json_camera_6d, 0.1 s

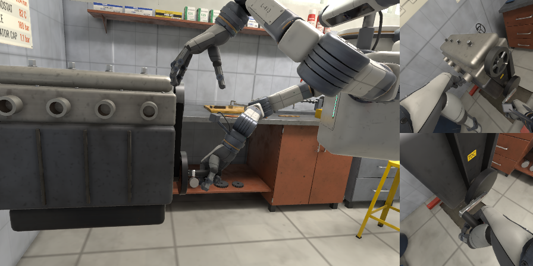R 15 160 724, -25 85 -46, -58 24 77, 0, tips 18 37 125, 19 49 121, 6 33 87, -9 30 81, -20 33 82. L -2 -128 618, -7 97 23, 98 10 -16, 96, tips 15 12 123, 21 -106 124, 4 -106 125, -13 -107 122, -28 -104 102. Camera 1075, 7 -97 -23
{"right": {"position": [0.015, 0.160, 0.724], "rotation": [-0.771, -0.464, -0.435, -0.584, 0.244, 0.775], "gripper": 0.000, "thumb": [0.018, 0.037, 0.125], "index": [0.019, 0.049, 0.121], "middle": [0.006, 0.033, 0.087], "ring": [-0.009, 0.030, 0.081], "little": [-0.020, 0.033, 0.082]}, "left": {"position": [-0.002, -0.128, 0.618], "rotation": [0.175, -0.220, 0.960, 0.982, 0.104, -0.156], "gripper": 0.096, "thumb": [0.015, 0.012, 0.123], "index": [0.021, -0.106, 0.124], "middle": [0.004, -0.106, 0.125], "ring": [-0.013, -0.107, 0.122], "little": [-0.028, -0.104, 0.102]}}

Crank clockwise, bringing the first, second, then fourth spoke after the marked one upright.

{"right": {"position": [0.016, 0.157, 0.723], "rotation": [-0.767, -0.461, -0.446, -0.588, 0.227, 0.776], "gripper": 0.000, "thumb": [0.018, 0.039, 0.124], "index": [0.020, 0.040, 0.119], "middle": [0.006, 0.034, 0.086], "ring": [-0.009, 0.030, 0.083], "little": [-0.017, 0.033, 0.081]}, "left": {"position": [-0.001, -0.128, 0.618], "rotation": [0.175, -0.220, 0.960, 0.982, 0.105, -0.155], "gripper": 0.096, "thumb": [0.015, 0.012, 0.123], "index": [0.021, -0.106, 0.124], "middle": [0.004, -0.106, 0.125], "ring": [-0.013, -0.107, 0.122], "little": [-0.028, -0.104, 0.102]}}
